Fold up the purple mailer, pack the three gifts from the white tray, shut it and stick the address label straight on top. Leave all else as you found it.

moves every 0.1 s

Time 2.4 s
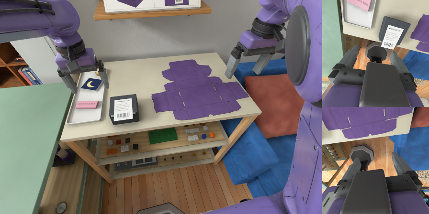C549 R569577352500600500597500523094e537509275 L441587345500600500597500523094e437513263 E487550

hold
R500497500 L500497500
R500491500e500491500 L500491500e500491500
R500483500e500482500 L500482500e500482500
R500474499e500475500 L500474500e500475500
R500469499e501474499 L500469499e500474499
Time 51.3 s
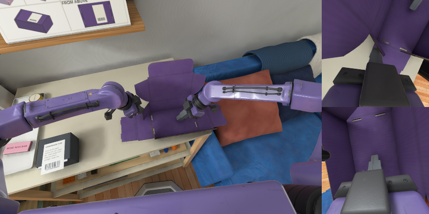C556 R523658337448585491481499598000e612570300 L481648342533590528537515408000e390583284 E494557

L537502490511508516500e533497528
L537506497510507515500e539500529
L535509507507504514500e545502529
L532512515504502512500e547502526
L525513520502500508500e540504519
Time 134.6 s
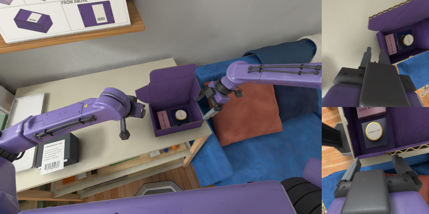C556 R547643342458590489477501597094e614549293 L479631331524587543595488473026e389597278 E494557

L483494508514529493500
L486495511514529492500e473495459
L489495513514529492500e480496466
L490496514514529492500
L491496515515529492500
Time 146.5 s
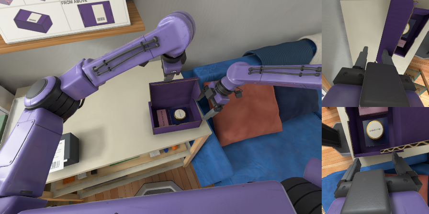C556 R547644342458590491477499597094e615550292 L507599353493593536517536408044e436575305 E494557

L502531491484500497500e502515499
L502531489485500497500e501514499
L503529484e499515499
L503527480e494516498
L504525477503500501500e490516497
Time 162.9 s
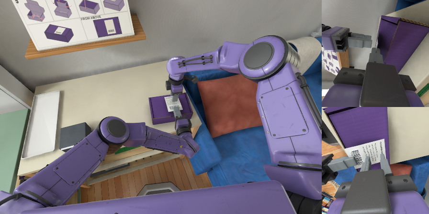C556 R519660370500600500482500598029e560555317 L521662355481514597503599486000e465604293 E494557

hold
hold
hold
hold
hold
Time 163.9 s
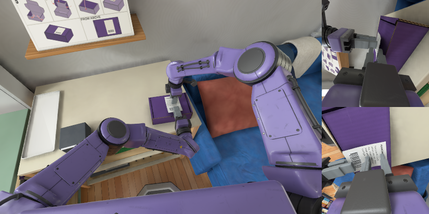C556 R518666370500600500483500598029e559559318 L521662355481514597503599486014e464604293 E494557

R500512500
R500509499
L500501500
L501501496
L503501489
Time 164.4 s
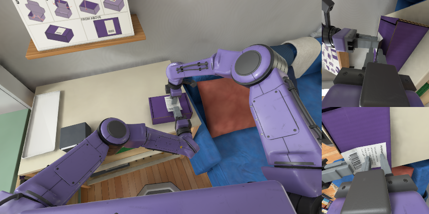C556 R518667371500600501483499598029e558561319 L521662355481514597503599486014e464605294 E494557

L504500480
R500508499 L505498475
R500502499 L506487471
R501495498 L503476470e486506502
R502491491 L482473477
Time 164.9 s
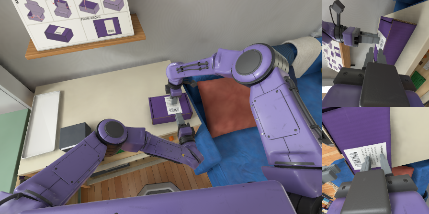C556 R518667370500600500483500598029e558560318 L523658342482514597502599486014e461606293 E494557

R503489484 L458476485
R503493477 L441478491
R503499475 L438480493
R502507481 L445484495501499500500
R502512489 L456488496
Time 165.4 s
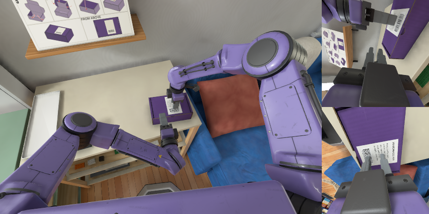C556 R520665361500600501482499598029e561552316 L501648337482515597503599486014e437604298 E494557

R501514495 L474493498
R501512498 L488496500
hold
hold
hold
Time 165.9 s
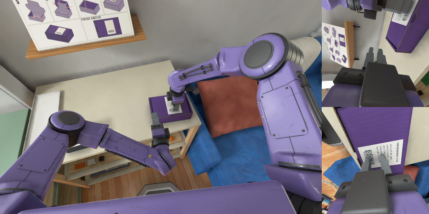C556 R520668361500600502483498598030e560553317 L494646337481514597503599486014e430602299 E494557

hold
R501502499
R501497499e505500500
R501489499
R500482500
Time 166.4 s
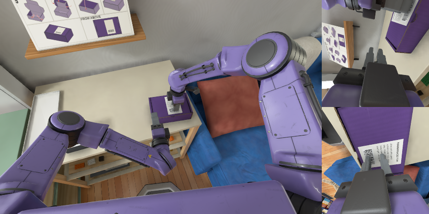C556 R520667360500600501482499598029e561552316 L494646336481514597503599486014e430602297 E494557

R500480500
R500484499
R500490500
hold
hold
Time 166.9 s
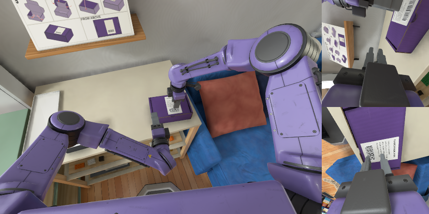C556 R520660360500600501482499598029e562548315 L494646336481514597503599486014e430602298 E494557

hold
hold
R509494500500500501540 L500500499500500500540
R520488500499500503540 L500500500500500500540
R533481501499500505540 L500500500500500500540
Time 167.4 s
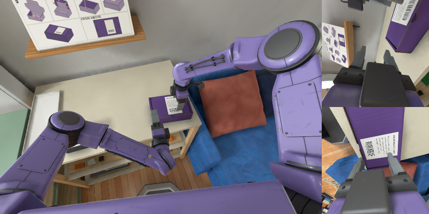C556 R525657360498600500483500598084e566546314 L494646336481514597503599486067e430602298 E494557

R540478500499500506524 L501500500500500500539
R544475501499500506500
R544475501499500506500
R544474501498500506500
R543475500498500506500e546498479
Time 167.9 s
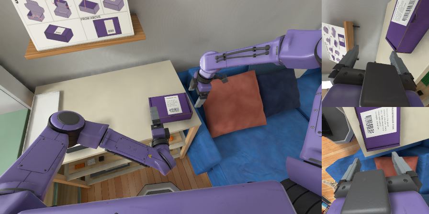C556 R544646361488599498483499598094e587541307 L494646336481514597503599486094e430602298 E494557

R538478501499500505500e540501480
R530483500499500504500e530502484
R518490500
hold
hold
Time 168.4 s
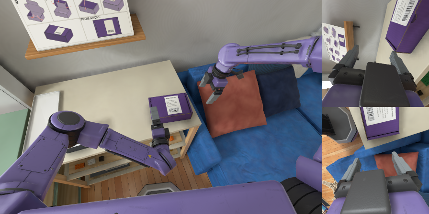C556 R554640361483598497483500598094e599541301 L494646336481514597503599486094e430602298 E494557

R499500500500500500500
hold
hold
hold
hold
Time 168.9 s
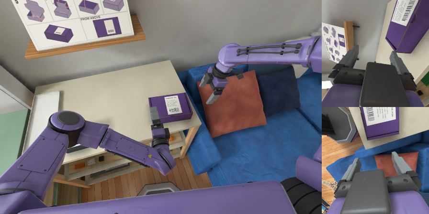C556 R554640361483598497483500598094e599541301 L494646336481514597503599486094e430602298 E494557

hold
hold
hold
hold
R500500500
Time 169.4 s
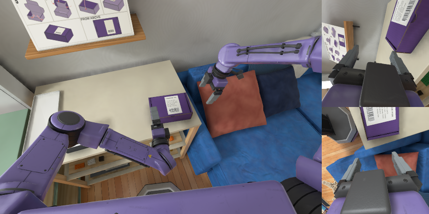C556 R554640361483598497483500598094e599541301 L494646336481514597503599486094e430602298 E494557

hold
hold
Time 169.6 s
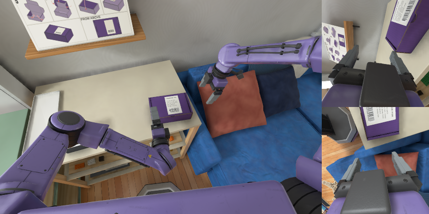C556 R554640361483598497483500598094e599541301 L494646336481514597503599486094e430602298 E494557

hold
R500500500
done
